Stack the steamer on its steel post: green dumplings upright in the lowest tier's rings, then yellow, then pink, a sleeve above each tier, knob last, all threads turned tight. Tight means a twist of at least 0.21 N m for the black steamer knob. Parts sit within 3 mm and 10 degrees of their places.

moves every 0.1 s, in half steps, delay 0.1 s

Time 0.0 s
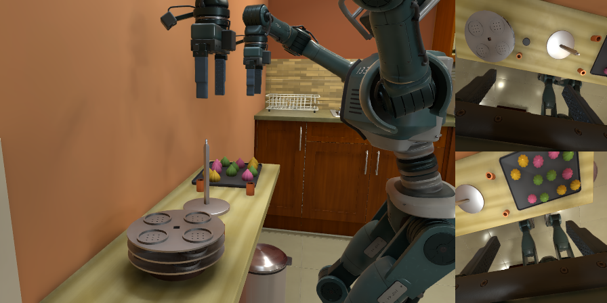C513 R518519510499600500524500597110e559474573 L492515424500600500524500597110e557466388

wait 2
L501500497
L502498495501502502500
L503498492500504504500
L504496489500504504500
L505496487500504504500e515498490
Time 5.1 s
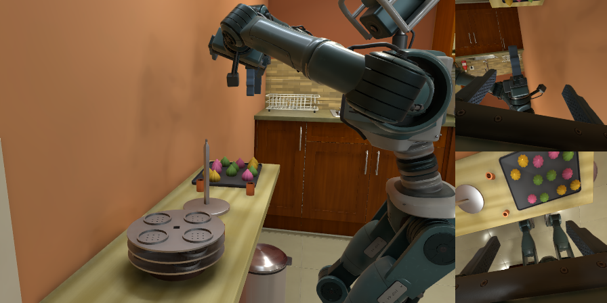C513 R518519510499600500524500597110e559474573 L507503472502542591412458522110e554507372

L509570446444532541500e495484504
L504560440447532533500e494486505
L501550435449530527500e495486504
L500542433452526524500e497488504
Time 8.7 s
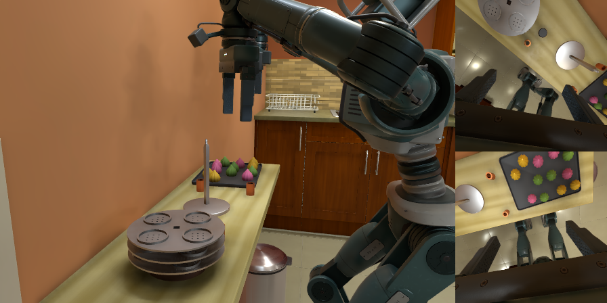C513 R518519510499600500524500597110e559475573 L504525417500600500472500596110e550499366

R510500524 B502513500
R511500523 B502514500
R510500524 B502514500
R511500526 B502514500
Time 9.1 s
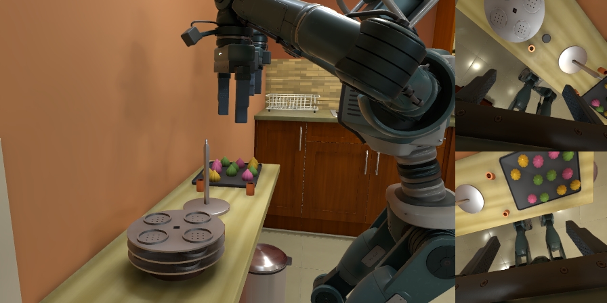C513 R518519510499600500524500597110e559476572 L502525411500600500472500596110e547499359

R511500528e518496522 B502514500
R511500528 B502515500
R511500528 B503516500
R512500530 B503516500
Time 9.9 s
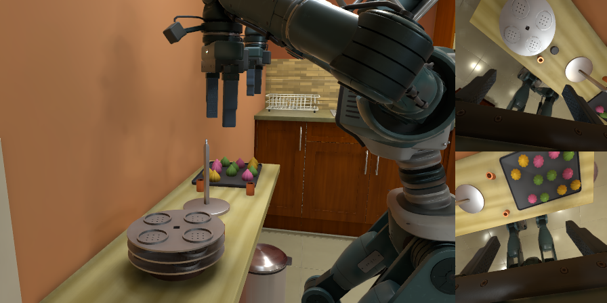C513 R518519510499600500524500597110e562477570 L496525398500600500472500596110e541499346

R511500530 B502517500
R512500530 B502516500
R513500531 B503516500
R513500531 B503517500
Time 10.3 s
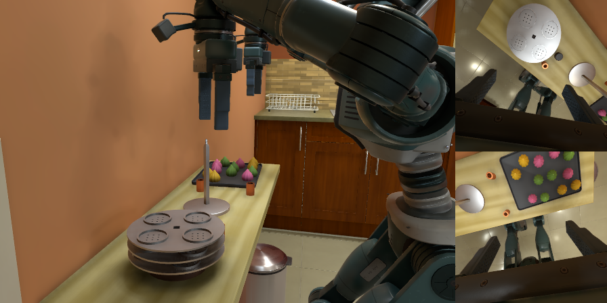C513 R518519510499600500524500597110e563479569 L493525391500600500472500596110e539499339

R512500530e525502519 B502517500
R512500530e525502519 B502516500
R512500530 B502515500
R511500530 B503515500
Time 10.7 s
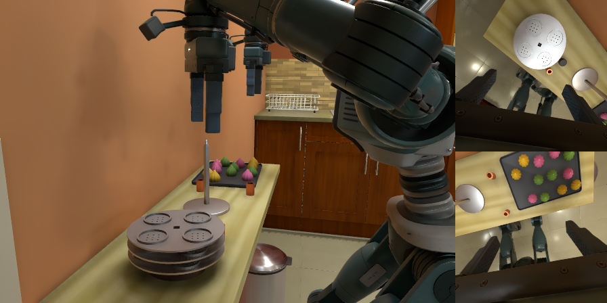C513 R518519510499600500524500597110e566480566 L491525384500600500472500596110e536499332

R511500528 B503515500
R512500525 B502515500
R511500526 B502515500
R511500526 B502514500
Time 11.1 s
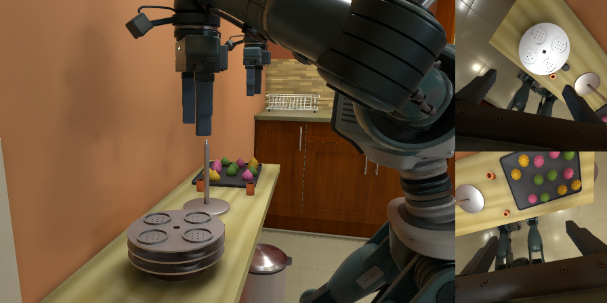C513 R518519509499600500524500597110e567482564 L488525378500600500472500596110e533499326

R510500524 B502513500
R509500522 B502512500
R511500522 B502512500
R510500520 B502512500
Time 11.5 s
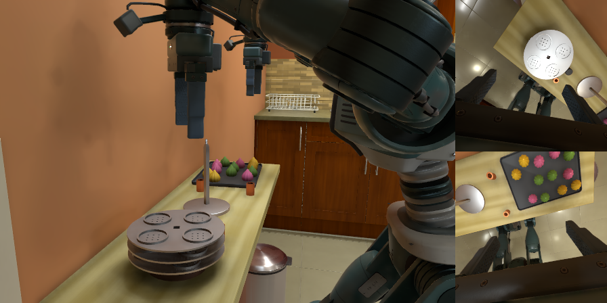C513 R518519509499600500524500597110e569484561 L486525373500600500472500596110e531499321

R507500519 B501511500
R507500519 B501510500
R509500518 B501509500
R507500514e516498505 B501508500
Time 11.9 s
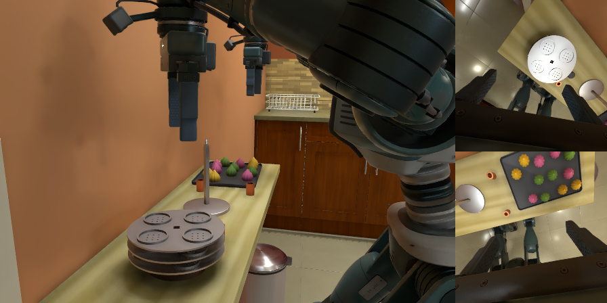C513 R518519509499600500524500597110e570486559 L484525368500600500472500596110e529499316

R504500513 B501507500
R503500512 B501506500
R503502512 B501505500
R504500509 B501505500
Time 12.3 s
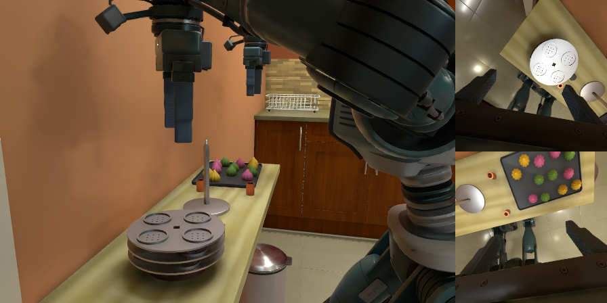C513 R518519509499600500524500597110e572486557 L483525366500600500472500596110e528499314

R504500507 B501504500
R503500505 B501503500
hold
R501500502 B500501499
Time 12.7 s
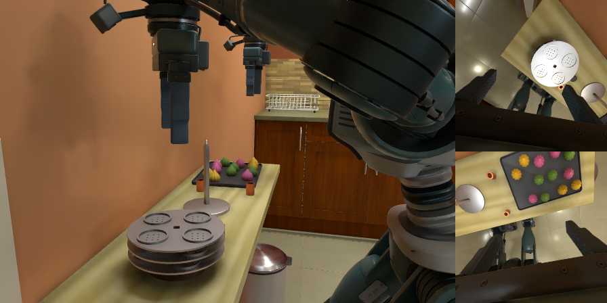C513 R518519509499600500524500597110e572486557 L482525364500600500472500596110e528499313

hold
hold
hold
hold
R495492503500506500460 L497492504500502500460
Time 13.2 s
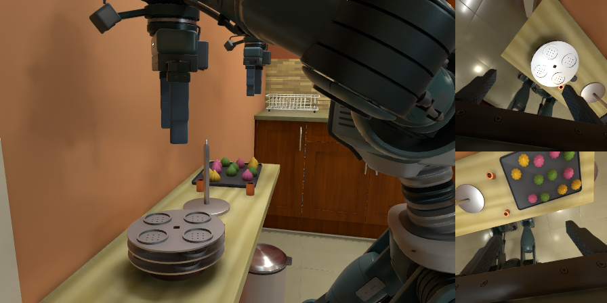C513 R518519509499600500524500597110e572486557 L482525364500600500472500596110e527499312

R487488509500512500460 L495486512500502500460
R471512519500522500460 L484502530501504497460
R458542527500530500460 L473524549501506497460
R454558529500534500460 L467546561501508497464
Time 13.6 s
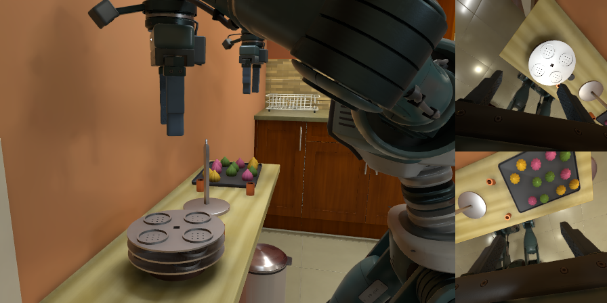C513 R514520512500600500536500593084e570488556 L480525369501600501475500597082e522497316

R459564525500536500466 L467560561501510497500
R468570520500536500500 L471572554501510497500
R473576518500536500500e493522504 L474580546501510497500
R478578513500536500500e495522504 L480586537501510497500
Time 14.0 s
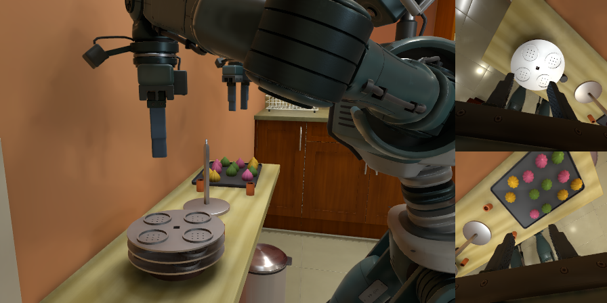C513 R506533517500600500557500582052e568492557 L474537380503600501481500598051e515499322

R485578510501536502500e495520503 L488590526501508497500
R489576505501536502500 L492582515501508497500
R495574503500534500500 L495572509502508499500
R496556502500524500500 L497550504e498510501
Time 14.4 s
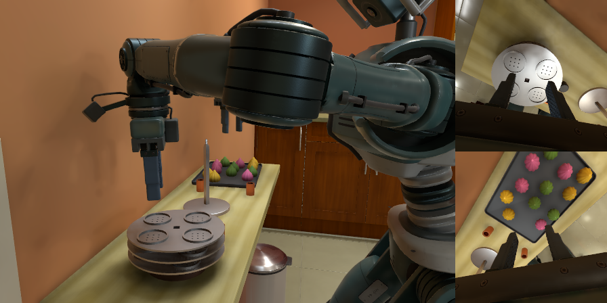C513 R502553519500600500580500560045e567498558 L470558387506600501488500599051e511506326

R498536501500514500500 L500530500500502500500
R501516502500506500500 L500512500
R500504500
hold
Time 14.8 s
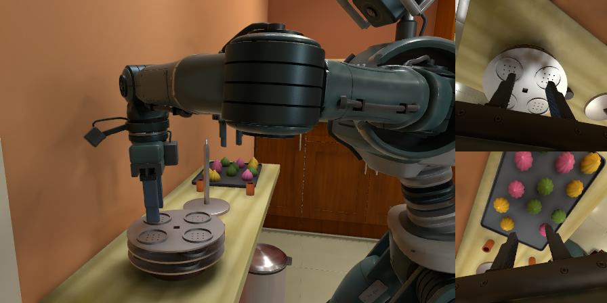C513 R502559520500600500585500552045e566500558 L470564387506600501490500599051e510506326

hold
L503504496
L504512494
L504522494
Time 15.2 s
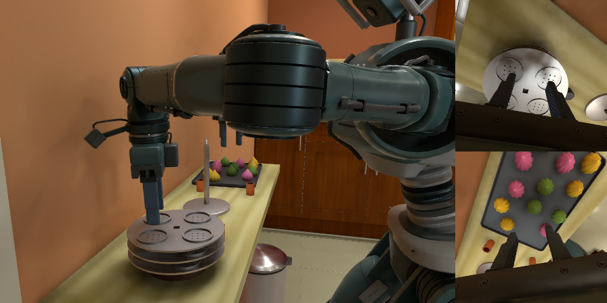C513 R502559519500600500585500552045e566500558 L471565386506600501490500599051e511507325

L503524496
L502518499
L500510500
hold
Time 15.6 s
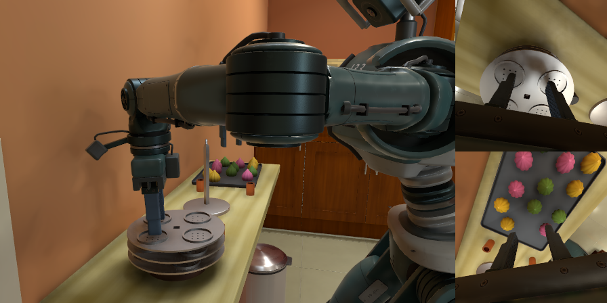C513 R502559519500600500585500552045e566500558 L471569386506600501490500599051e511508325

L499502498
L500502500500500500460
L500500500500500500460
L500500500500500500460
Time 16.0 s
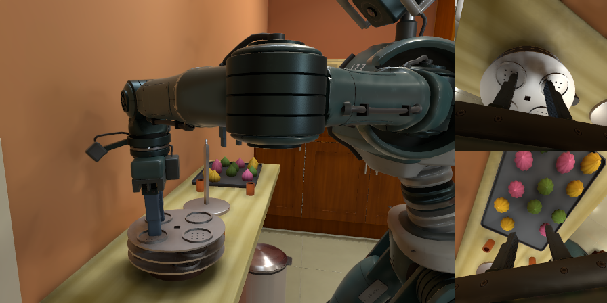C513 R502559519500600500585500552045e566500558 L471569386506600501490500599036e511508325

L500500500500500500464
hold
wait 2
L500492500
L500482500
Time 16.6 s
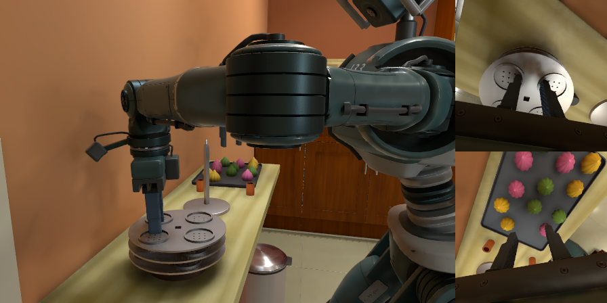C513 R502559519500600500585500552045e566500558 L471569386506600501490500599031e511508325

L500466500
L502454504
L504436513499496498500
L505424529499490498500
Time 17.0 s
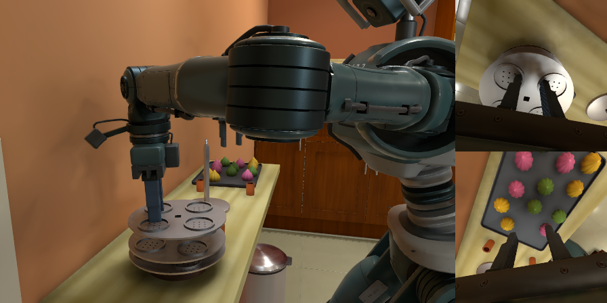C513 R502559519500600500585500552045e566500558 L471561386506600501490500599031e511505326

L509424549502482499500
L514430569502476499500e473462545
L516442583500472500500e469460555
L516454592500470500500e467464565
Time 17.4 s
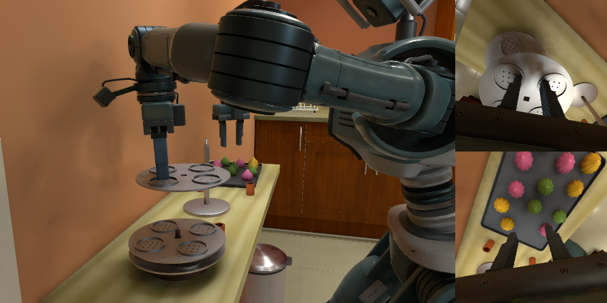C513 R502559519500600500585500552045e566500558 L473545399506600502474500597031e505497335

L516462597502470499500
L516466597502470499500
L518468596502470499500
L519468598502470499500
